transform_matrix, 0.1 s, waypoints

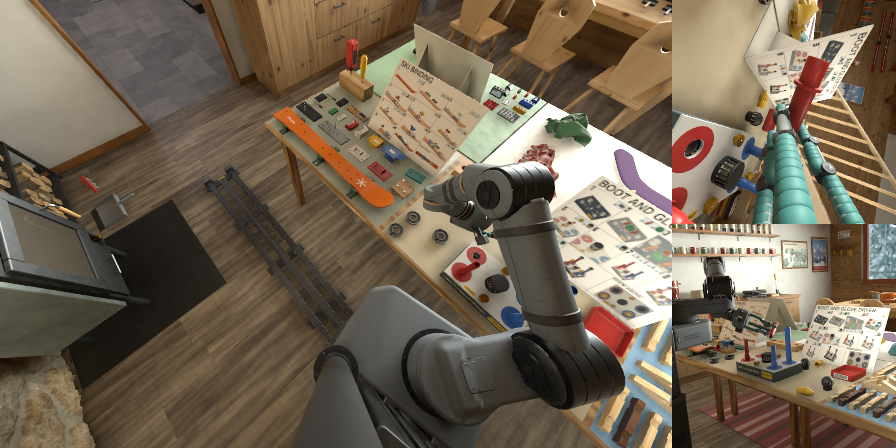R 548 -71 165, 38 -83 -40, 82 11 55, 36. Base. Camera -10 205 827, 35 25 -90, 58 -81 0
matrix: 0.418 0.824 0.381 0.548 0.539 0.113 -0.835 -0.071 -0.731 0.555 -0.397 0.165; gripper: 0.036
base: 0.000 0.000 0.000

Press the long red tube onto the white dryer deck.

matrix: 0.129 0.908 0.400 0.532 0.374 0.329 -0.867 -0.066 -0.918 0.262 -0.297 0.174; gripper: 0.020
